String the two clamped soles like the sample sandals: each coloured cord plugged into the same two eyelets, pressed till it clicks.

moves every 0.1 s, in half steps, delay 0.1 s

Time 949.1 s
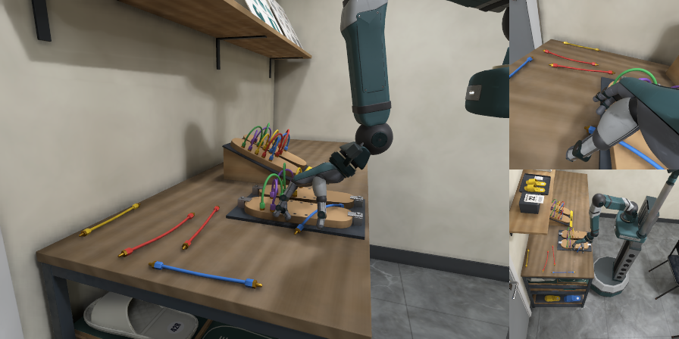C515 R524571403473588461419501558092t517491624i522603625m505595626e554438410

hold
Rm500504500
hold
hold
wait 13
R506490504505496513500t500518502i500485501m500488500
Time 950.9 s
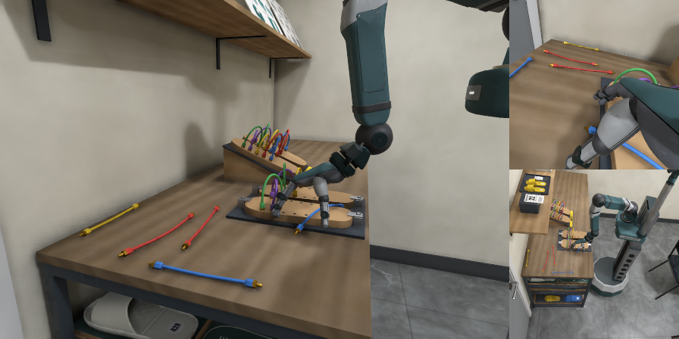C515 R524571403473588461419501558096t515488623i524606624m506606625e554438410

R513482506511492524500
R516478509514492527500t500516501i500487500m500489500
R514478510515492529500t500512500i500490500m500488500
R515478507515494529500t500512500i500488500m500488500
R515480505514494527500t500507500i500489500m500488500
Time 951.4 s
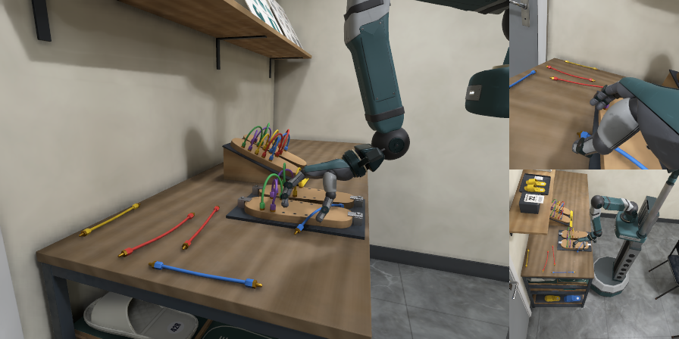C515 R526566406457585469418478552064t515509624i524586626m506589626e553442411

R510488505508496516500t500505500i500496500m500495500
Ri500497500m500495500
Rt500501500m500499500
Rt501507499i500495499m500495499
R500500500500500500500t500503500i500498500m500498500
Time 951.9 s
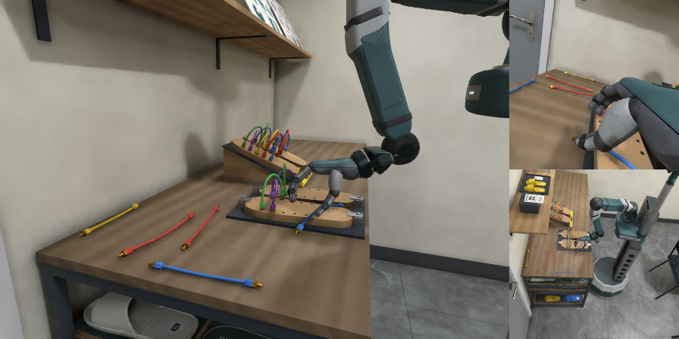C515 R527563406450582472419467549047t515516624i524577625m506579625e552447412

Rt500510499i500495500m500494499
Rt500497500i500502500m501500500
Rt500496500i500502500
Rm500502500
hold
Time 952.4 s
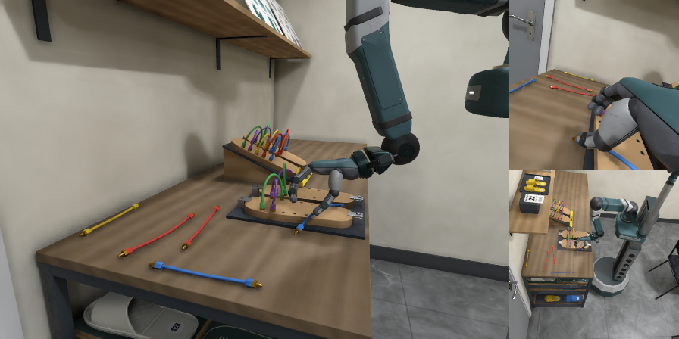C515 R527563406450582472419467549045t515517624i524577625m507577625e552447412

hold
R499522503503500503500t500506500i500494500m500495500
R500544504505498507500t500512500i500488500m500489500
R500552504504498505500m500489500
R498544501503498503500t500505500i500499500m500499500
R495532498t500501500i500498500m500497500
